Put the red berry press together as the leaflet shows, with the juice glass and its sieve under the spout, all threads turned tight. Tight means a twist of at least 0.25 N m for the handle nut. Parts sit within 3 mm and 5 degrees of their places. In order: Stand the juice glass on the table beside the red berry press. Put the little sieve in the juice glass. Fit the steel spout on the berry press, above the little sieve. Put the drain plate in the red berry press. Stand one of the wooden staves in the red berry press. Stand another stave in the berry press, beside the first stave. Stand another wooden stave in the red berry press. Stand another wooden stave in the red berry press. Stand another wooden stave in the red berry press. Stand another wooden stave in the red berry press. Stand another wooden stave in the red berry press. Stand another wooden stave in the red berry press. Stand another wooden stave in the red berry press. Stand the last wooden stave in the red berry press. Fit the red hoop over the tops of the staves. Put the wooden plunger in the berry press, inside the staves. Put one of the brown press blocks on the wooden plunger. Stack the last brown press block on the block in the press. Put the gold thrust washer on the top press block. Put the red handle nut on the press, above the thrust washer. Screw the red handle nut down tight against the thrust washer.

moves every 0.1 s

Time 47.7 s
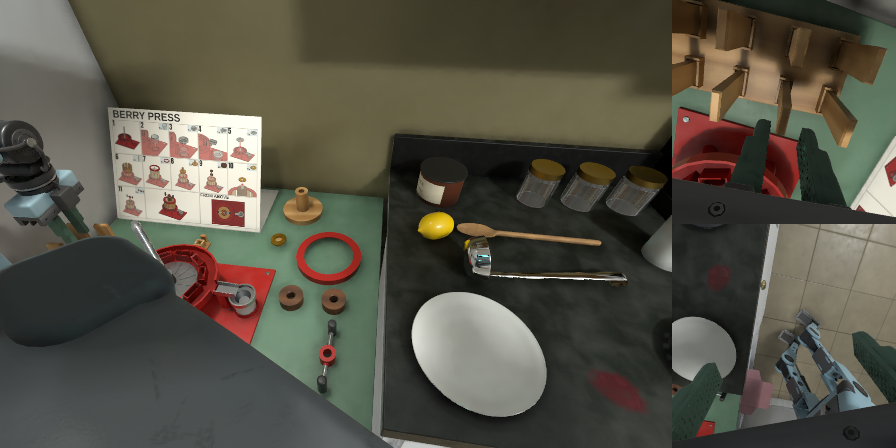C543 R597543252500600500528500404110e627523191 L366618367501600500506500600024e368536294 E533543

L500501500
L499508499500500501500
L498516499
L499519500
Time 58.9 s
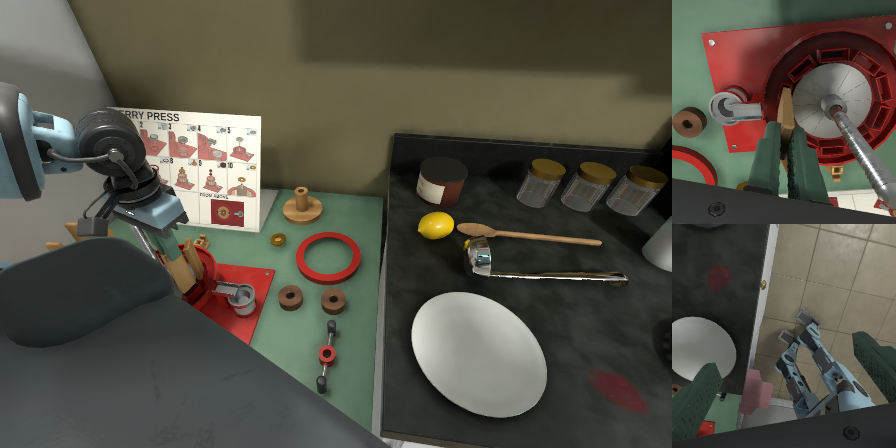C543 R597542251500600500528500404110e627523191 L427606343501600500411501545008e369529295 E533543

L500518500
L500515500
L500513499
L500508499
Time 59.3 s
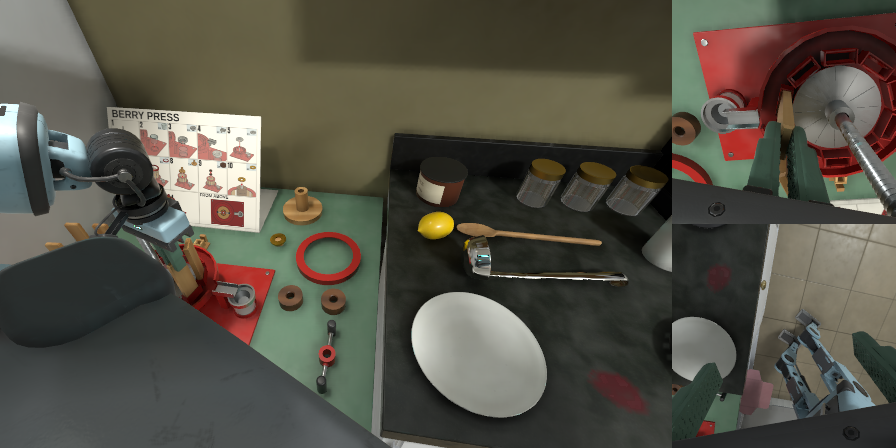C543 R597542251500600500528500404110e627523191 L427613343501600500411501545008e370531297 E533543

hold
hold
hold
L499501500499500500516
hold
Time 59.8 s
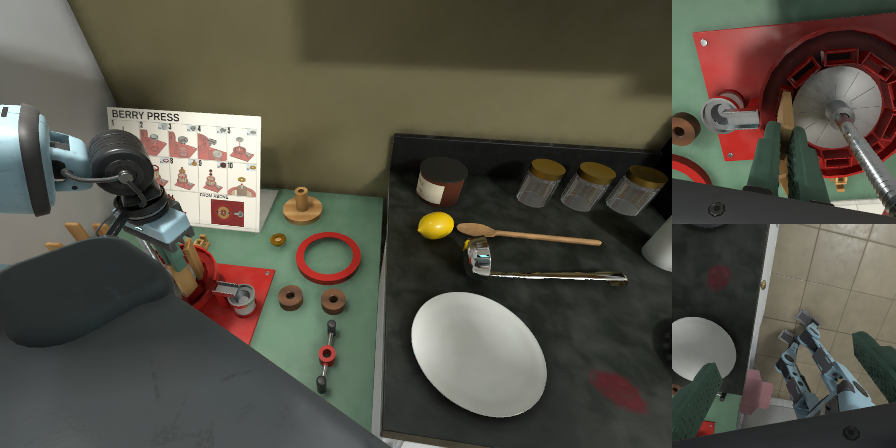C543 R597542251500600500528500404110e627523191 L427613343501600500411501545015e370531297 E533543

hold
hold
L500495500
L500488500e498500496
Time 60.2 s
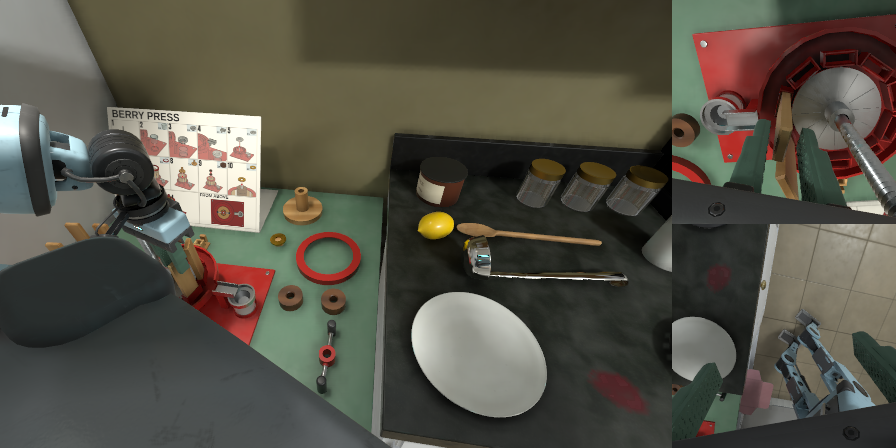C543 R597542251500600500528500404110e627523191 L427612343501600500411501545024e370531297 E533543

L497480508500503500500
L492475522500509500500
L487476534500515500500
L481481540500519500500
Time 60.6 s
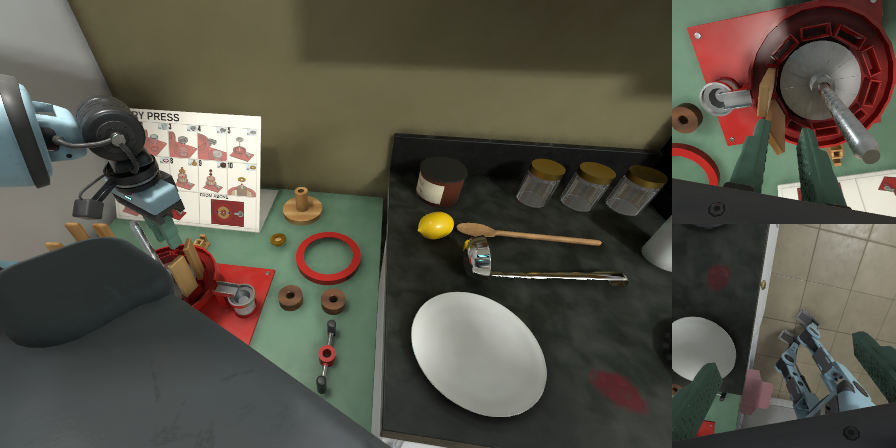C543 R597542251500600500528500404110e627523191 L424602351501600500417501556024e370532298 E533543

L474487539500521501500
L466492535500521501500
L460498531501521500500
L457503527501522500500
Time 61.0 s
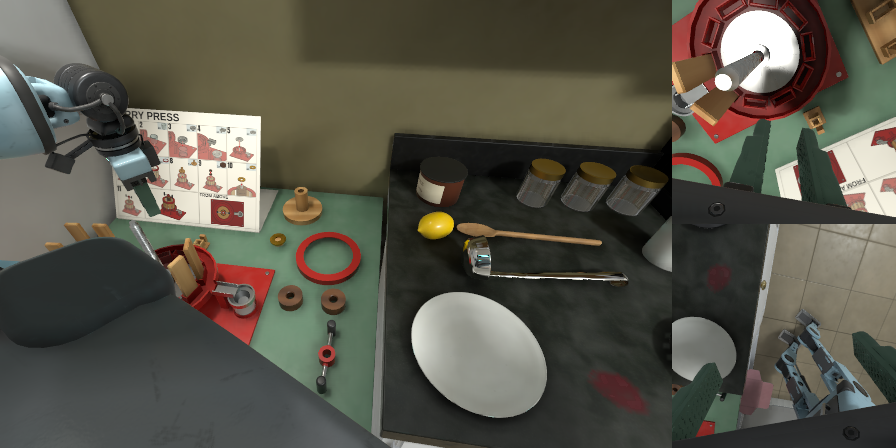C543 R597542251500600500528500404110e627522191 L410598367501600499439501579024e371535301 E533543

L455509523500522501500
L455515519500521501500
L455520515501521501500
L456523512501521501500
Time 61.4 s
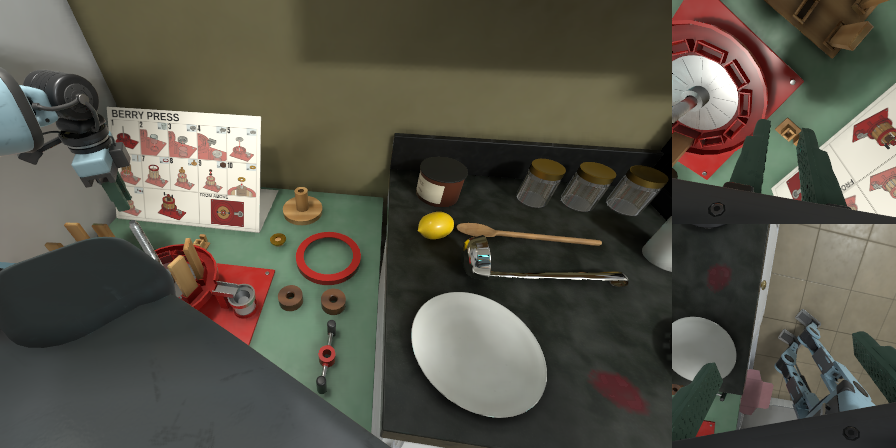C543 R597542251500600500528500404110e627523191 L390604376501600499467501595024e372537302 E533543

L456525510501521501500
L457527510500520501500
L461523509500518501500
L470519507500515500500
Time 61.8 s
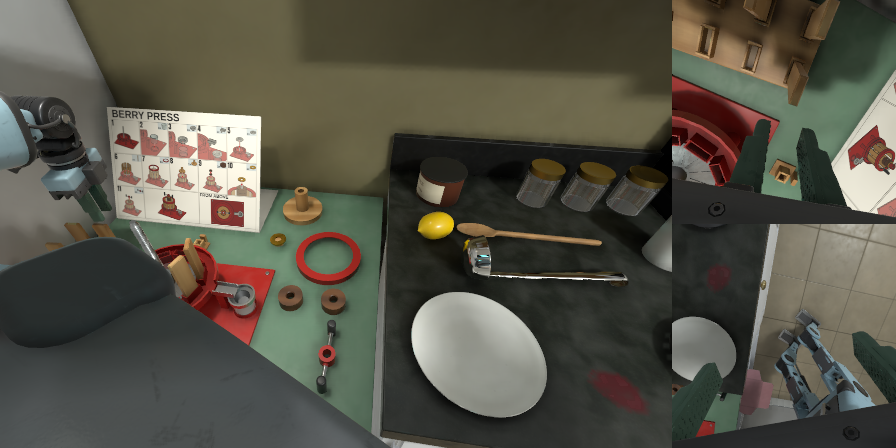C543 R597542251500600500528500404110e627523191 L372615381500600499497501600024e374543306 E533543

L481512504500510500500
L491505502
L498500501501501501500
hold
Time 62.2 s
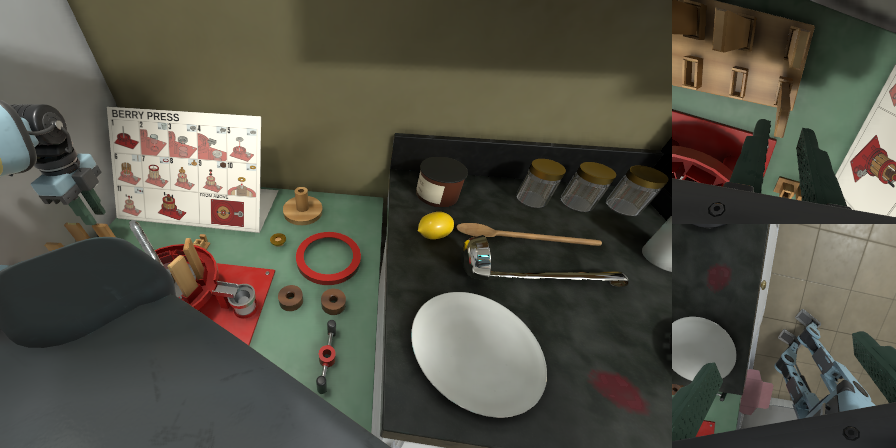C543 R597542251500600500528500404110e627523191 L367618382501600500506500600024e375545307 E533543

hold
L500508499500499500500
L499515498
L499518499
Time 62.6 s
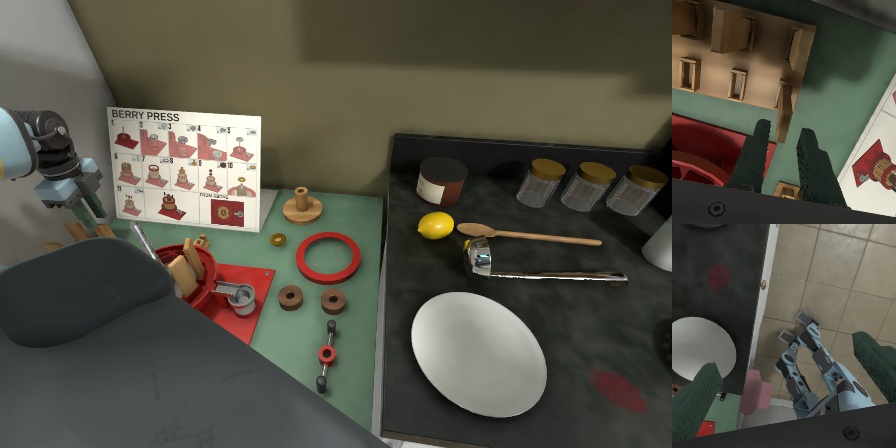C543 R597542251500600500528500404110e627523191 L367621382500600500505500600024e375546308 E533543

L499516500500500501500
L500510500
hold
hold
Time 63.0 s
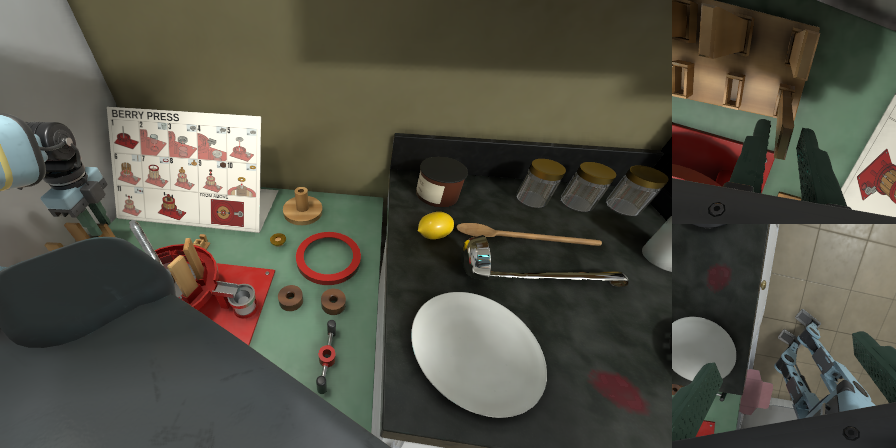C543 R597542251500600500528500404110e627522191 L366626382499600500505500600024e376548308 E533543

L500499500500500500476
hold
L500500500
hold
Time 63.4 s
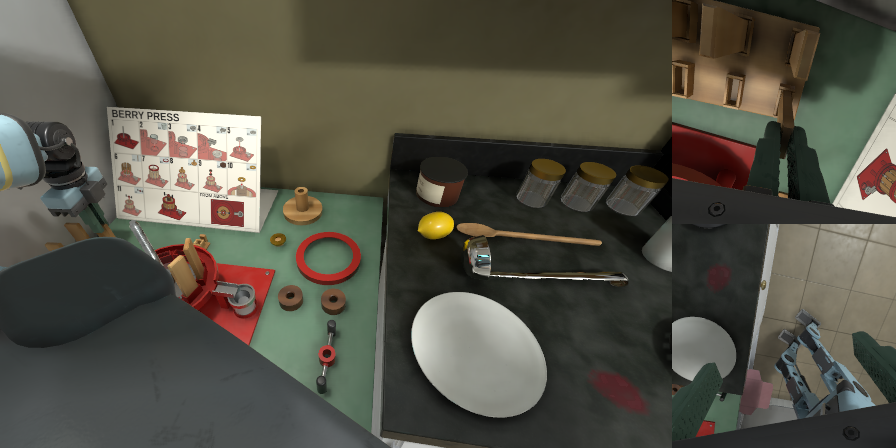C543 R597542251500600500528500404110e627523191 L366626382499600500505500600008e376548308 E533543

hold
hold
L500488500
L503475499
L516469495500506499500
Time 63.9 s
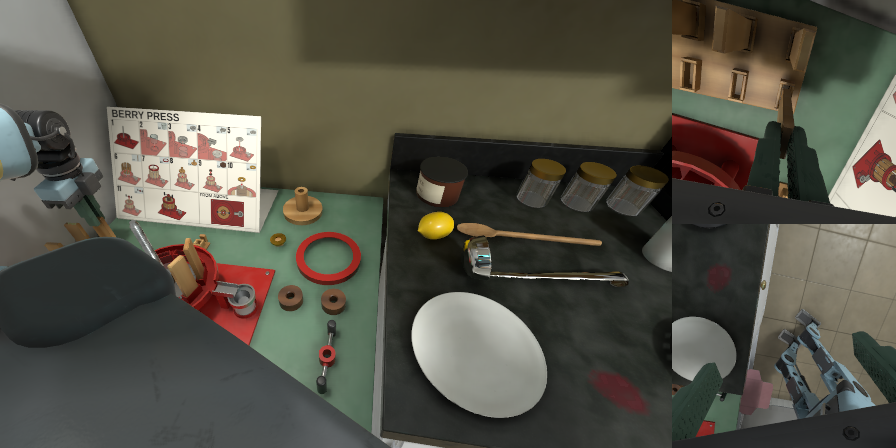C543 R597542251500600500528500404110e627522191 L368619381499600500506500600008e375545307 E533543

L531470490500512499500
L541474487500515500500e492484487
L545479486499517500500
L548482486499518500500
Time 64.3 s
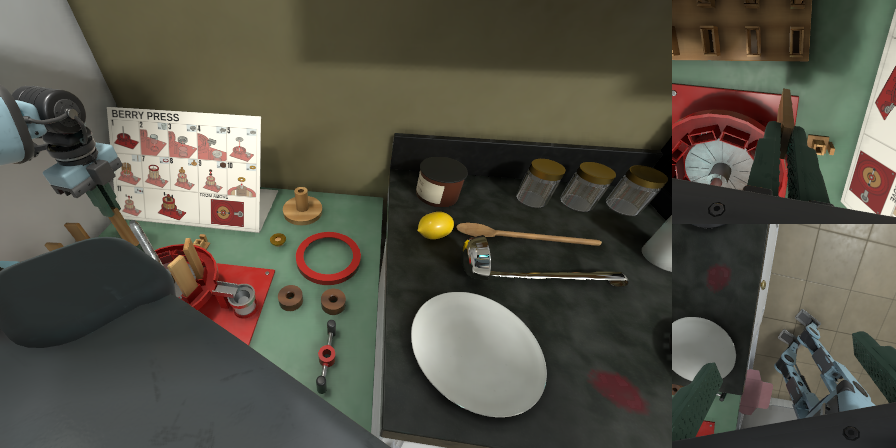C543 R597542251500600500528500404110e627523191 L386608375499600500530500595008e371538301 E533543

L549486486499518499500
L549492485500517499500
L550498485500517499500
L551500485499518500500
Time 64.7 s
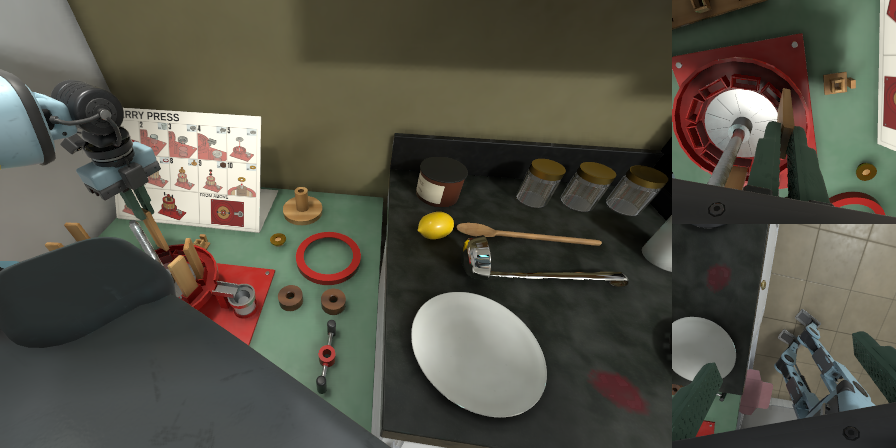C543 R597542251500600500528500404110e627522191 L407605368499600501555500584008e371536301 E533543

L549500486499517500500
L541500488500514500500
L531501490500510499500
L517500494500506499500
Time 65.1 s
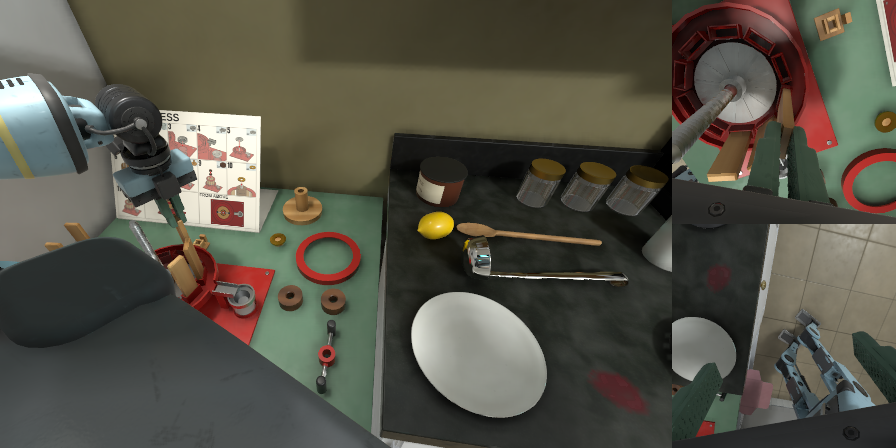C543 R597542251500600500528500404110e627522191 L424605363499600501569500572008e373541305 E533543

hold
hold
hold
hold
L499508500
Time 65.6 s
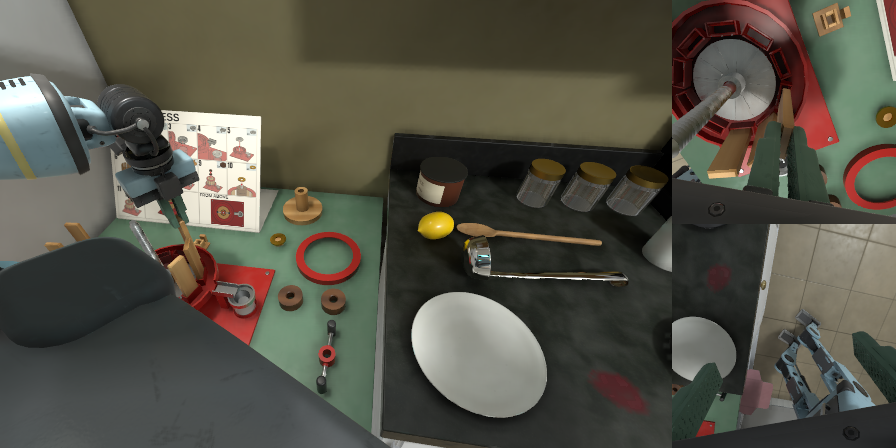C543 R597542251500600500528500404110e627522191 L424605363499600501570500571008e373541305 E533543

L499516500
L500519500
L500517500
L500510500
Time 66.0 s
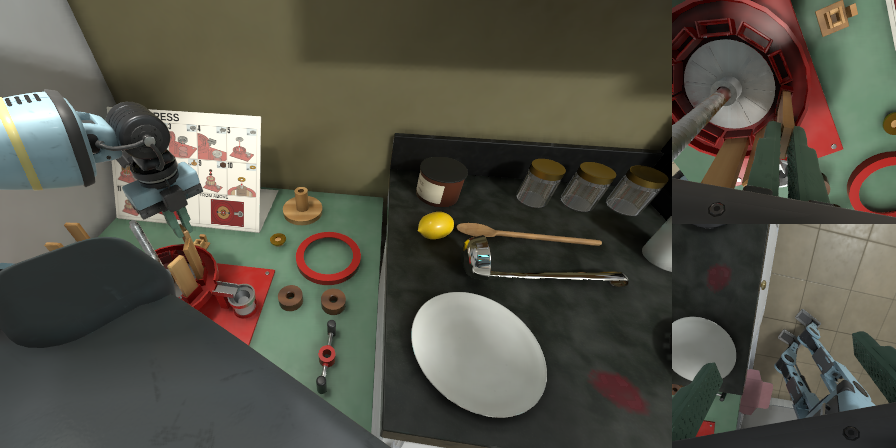C543 R597542251500600500528500404110e627522191 L424612363499600501570500571008e374542306 E533543

hold
L499503500
hold
L499503500499500500516
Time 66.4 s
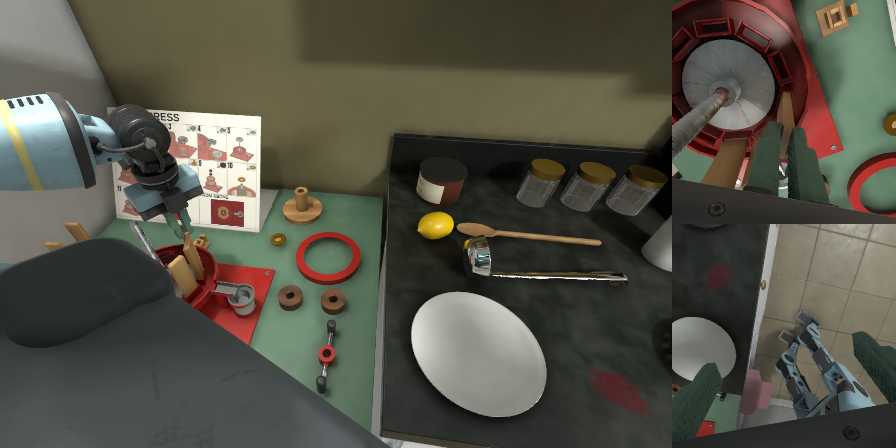C543 R597542251500600500528500404110e627523191 L424612363499600501570500571009e374542306 E533543

hold
hold
hold
L500498500
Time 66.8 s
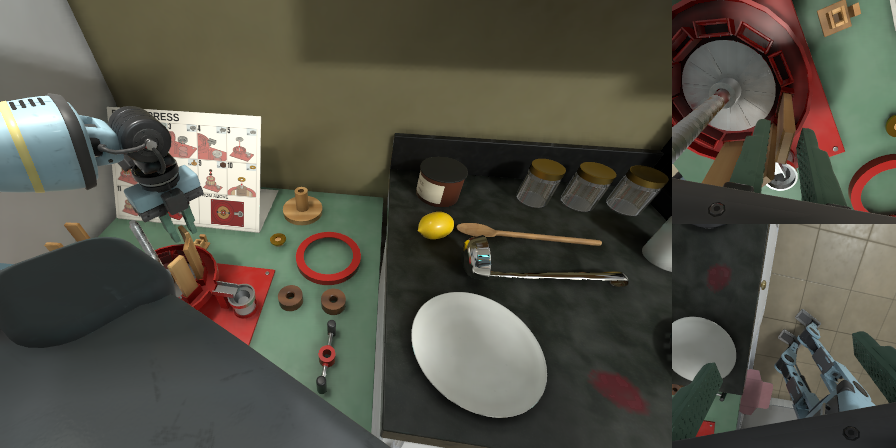C543 R597542251500600500528500404110e627522191 L424613363499600500570500571024e374542306 E533543

L500491500
L498483501500499500500
L487477504499496499500
L474475507499492499500
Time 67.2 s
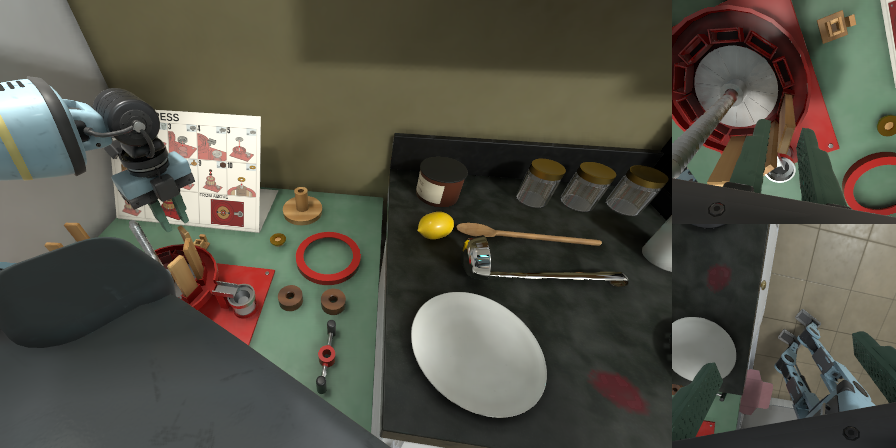C543 R597542251500600500528500404110e627522191 L419605364500600499567500574024e373540305 E533543

L463477506498489498500
L458483503498488497500e492484483
L454489496498487497500e491482479
L454495488498486498500e491479475
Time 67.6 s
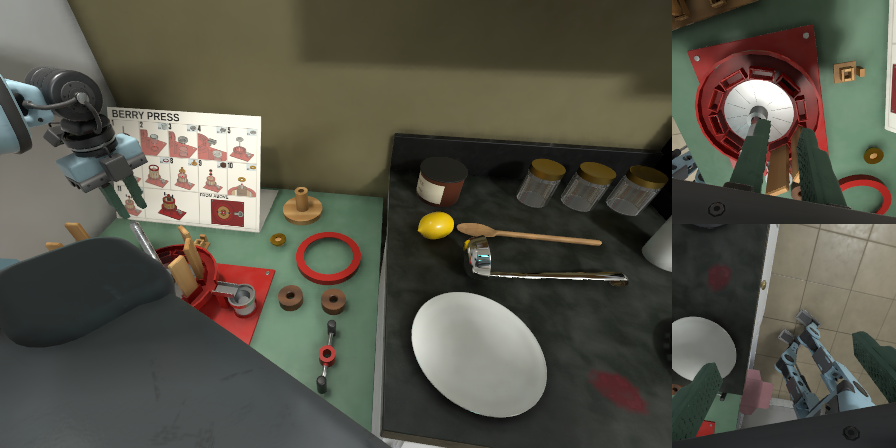C543 R597542252500600500528500404110e627523191 L401598364505600497552500586024e370533297 E533543

L456500481499487498500e492479473
L459505477499487497500
L462512474499487497500
L465518473499487497500
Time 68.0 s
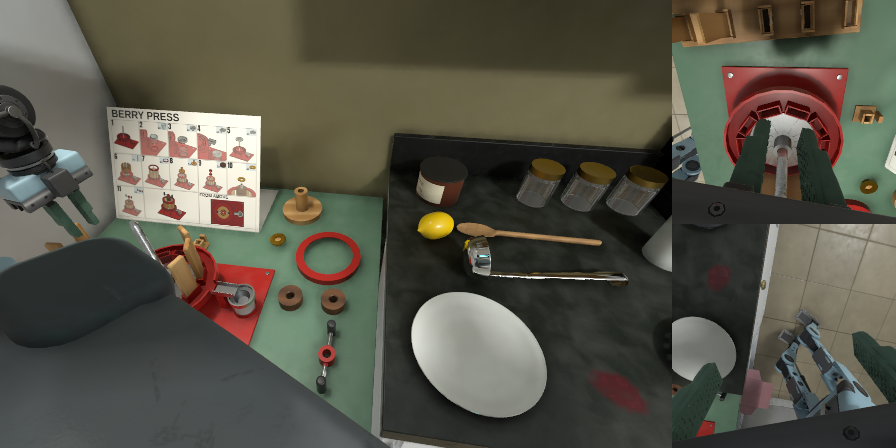C543 R597542251500600500528500404110e627523191 L383602354510599497533500594024e366524285 E533543

L469522471499487497500
L471524471499487497500
L472525471499488497500
L474525472499489497500
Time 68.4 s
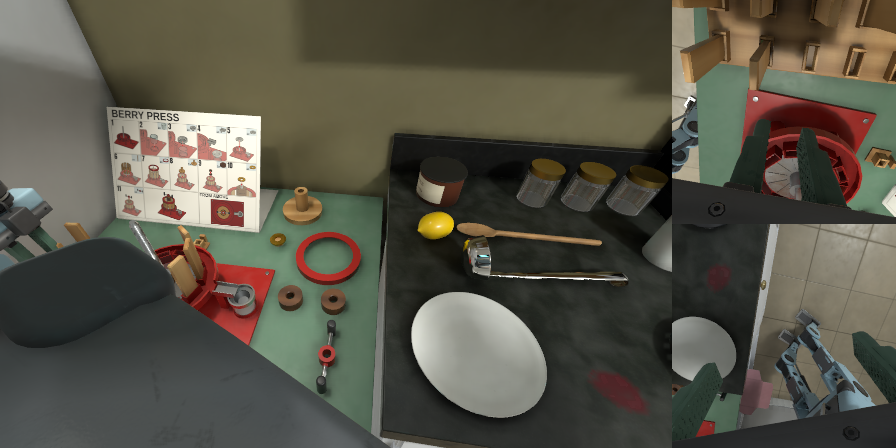C543 R597542251500600500528500404110e627523191 L370613341516599497515500599024e364521276 E533543

L478521476499490498500
L484514484500493499500
L491508491500496500500
hold
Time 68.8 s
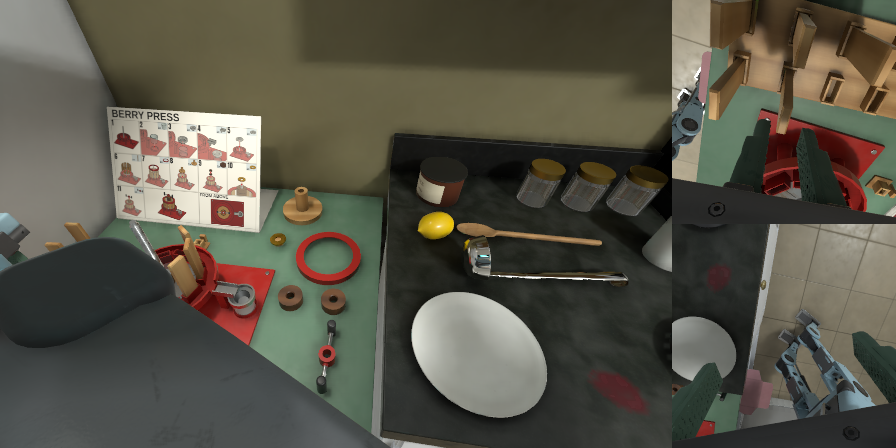C543 R597542251500600500528500404110e627523191 L364619335517598499505500600024e364522272 E533543

hold
hold
L500507500
L499515500e497510503
L499517500e497511504
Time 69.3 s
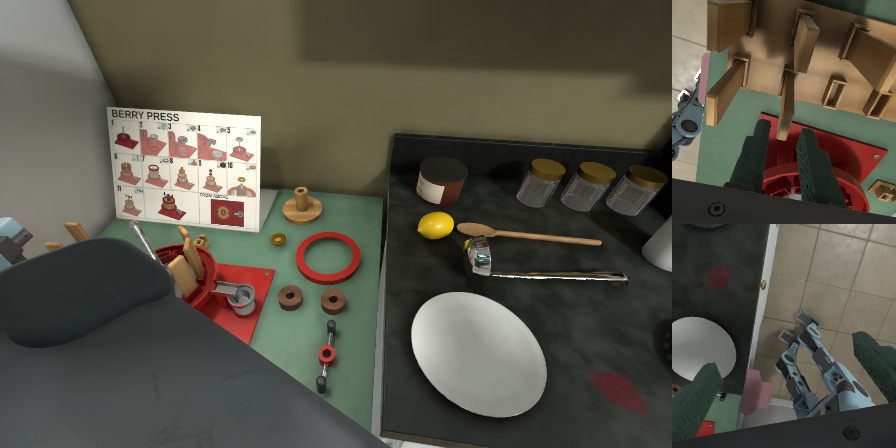C543 R597542251500600500528500404110e627523191 L364622336517598498506501600024e363524273 E533543

L499516500e499507505
L500509500
hold
L500500500
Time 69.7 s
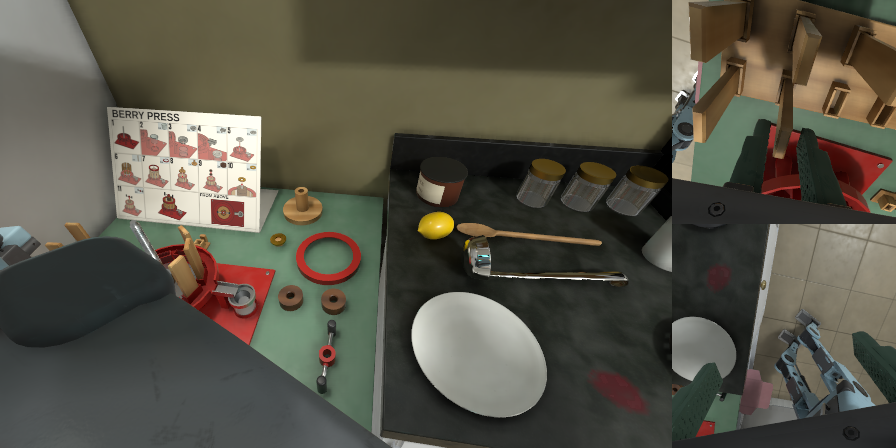C543 R597542252500600500528500404110e627523191 L364626336517598499506500600024e363526275 E533543

L500500499500500500476
hold
L500500500
hold
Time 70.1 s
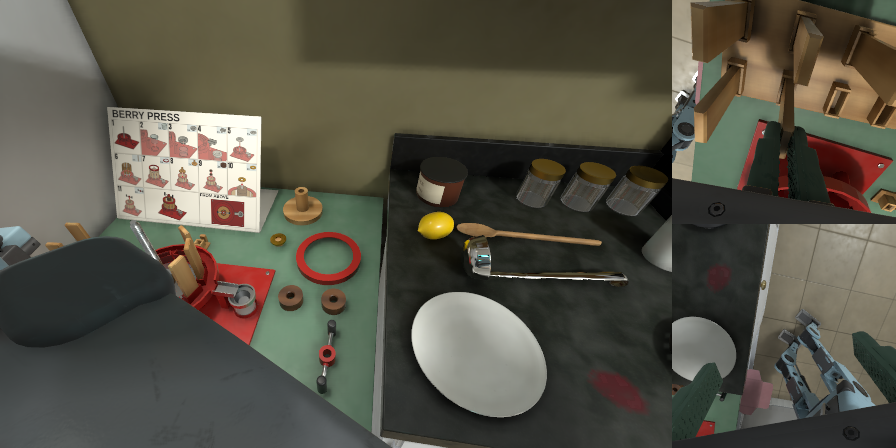C543 R597542252500600500528500404110e627523191 L364626336517598499505500600008e363526275 E533543

hold
hold
L500488500
L502475500
L514468500500496499500
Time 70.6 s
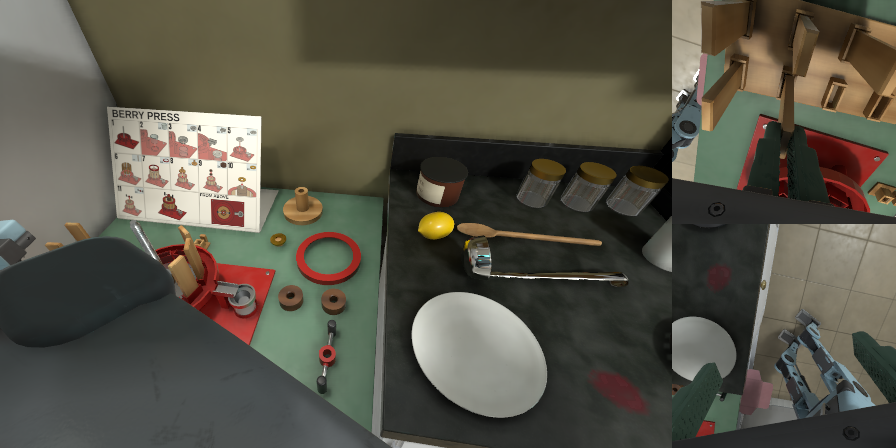C543 R597542251500600500528500404110e627523191 L365621336517599499506500600008e363523273 E533543

L529467501500492499500
L538470501500489500500
L543474501500487500500
L546478501500487499500
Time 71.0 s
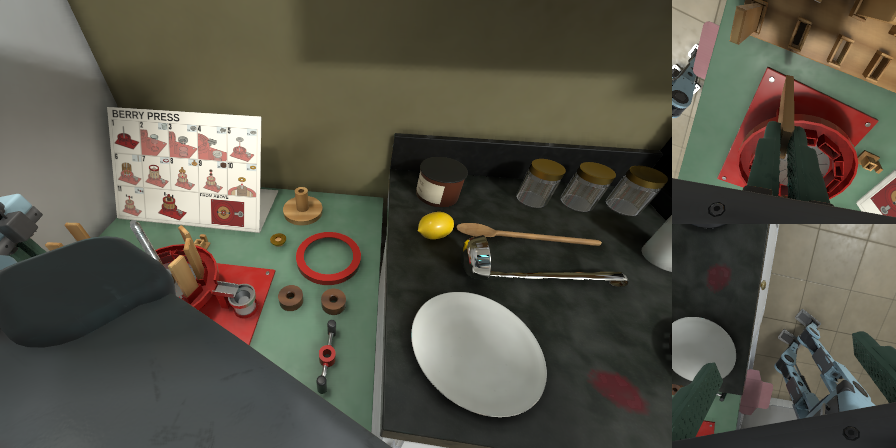C543 R597542252500600500528500404110e627523191 L380607336517599501490500599008e366513269 E533543

L547482501500487499500
L548488501500487499500e507488505
L550493501500487500500e507490510
L551497501500486500500
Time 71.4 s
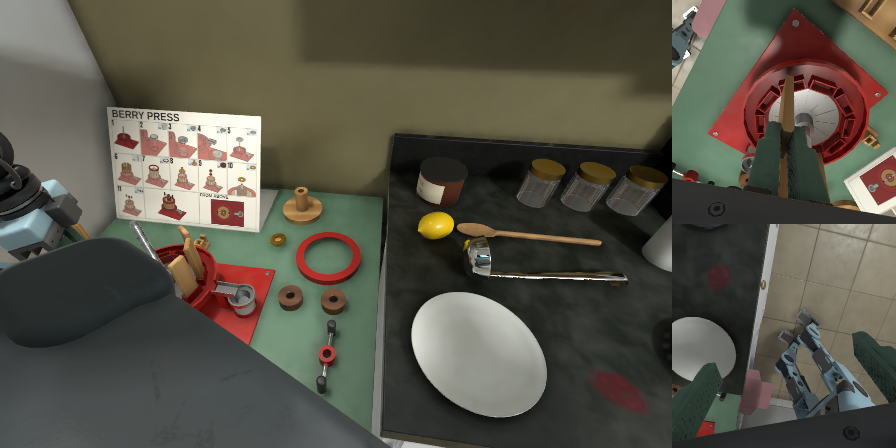C543 R597542251500600500528500404110e627523191 L401602336516599505470500596008e370507271 E533543

L549499501500487499500
L541500501500490499500
L530500500500492499500
L515500500
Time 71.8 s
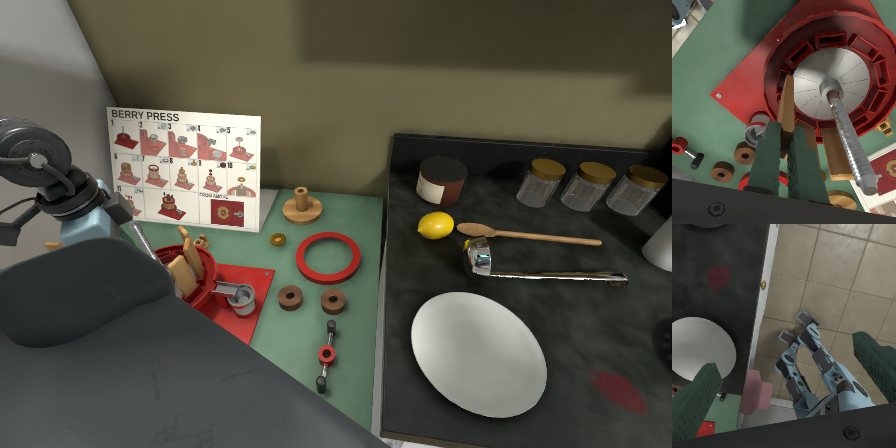C543 R597542251500600500528500404110e627522191 L419601335516599507455500589008e373504279 E533543

hold
L500500500
hold
L500502500
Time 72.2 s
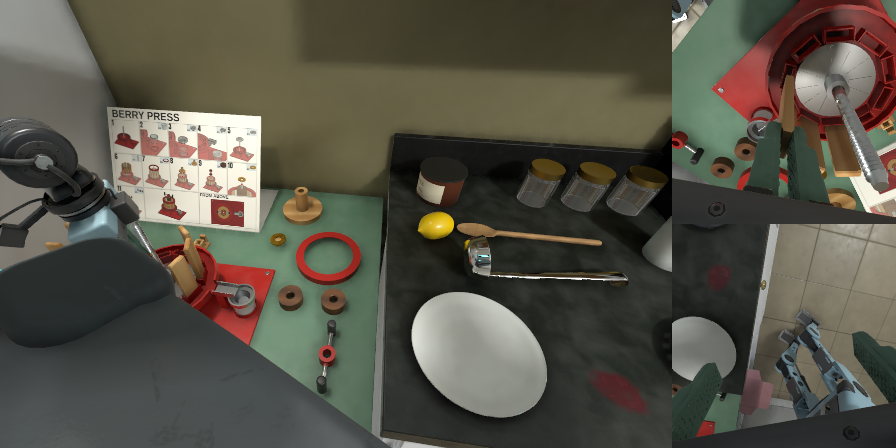C543 R597542251500600500528500404110e627522191 L420601336516598507455501589008e373504280 E533543

L499510500
L498518499500499500500
L498519499
L499517500
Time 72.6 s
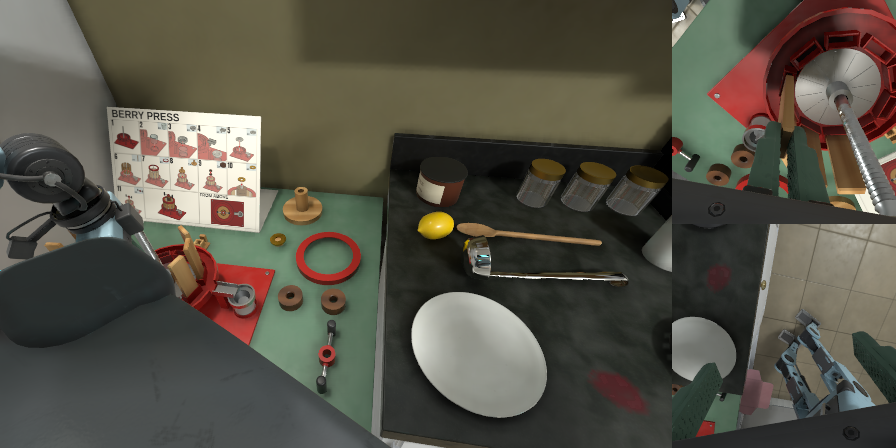C543 R597542251500600500528500404110e627523191 L420607335516598508454501589008e373506283 E533543

L500515500
L500513500
L500508499
hold
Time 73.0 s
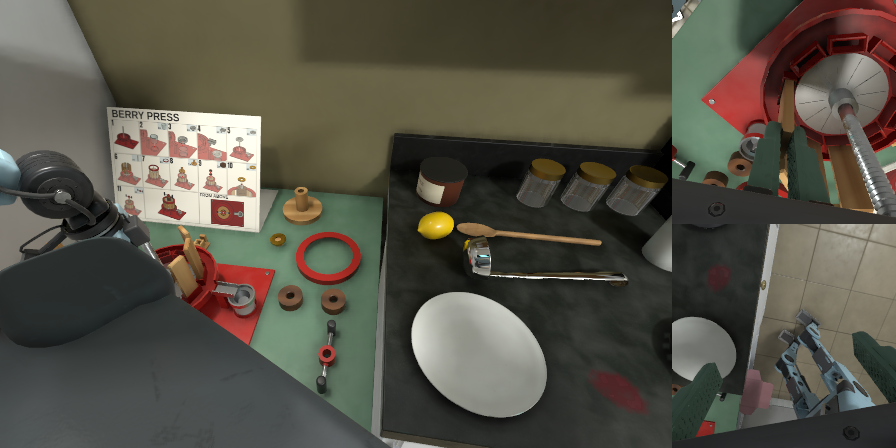C543 R597542251500600500528500404110e627523191 L420612336516598508454500589008e373508286 E533543

hold
hold
L499502500499500501516
hold
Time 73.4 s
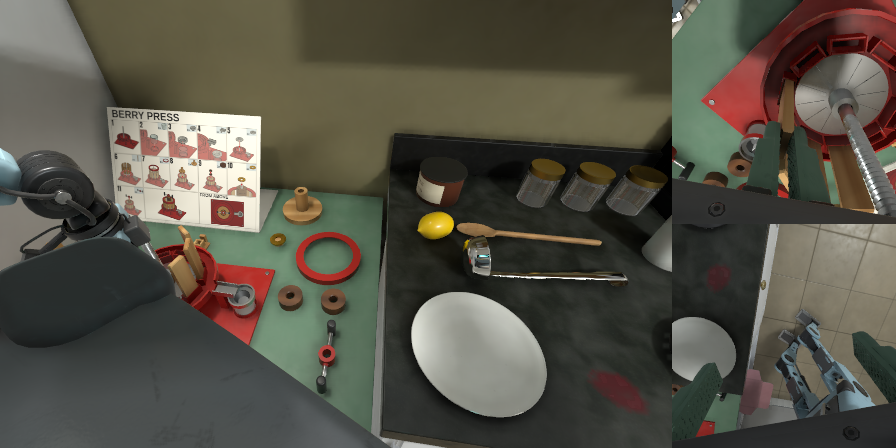C543 R597542251500600500528500404110e627523191 L420613335515599507454500589016e373508286 E533543

L499502500500500500500
hold
L500495499
L499488499
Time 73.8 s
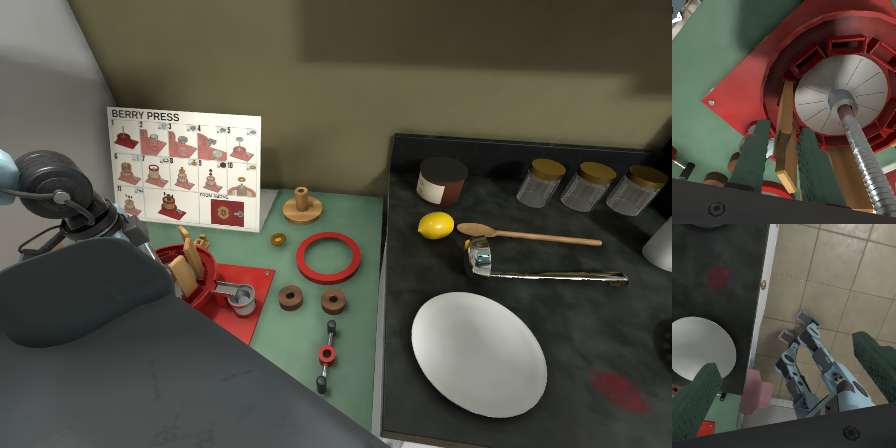C543 R597542251500600500528500404110e627523191 L420612335516598508454500589024e373508286 E533543

L489486497500502501500
L474490492499507502500
L461497488498510503500
L456505487498512504500
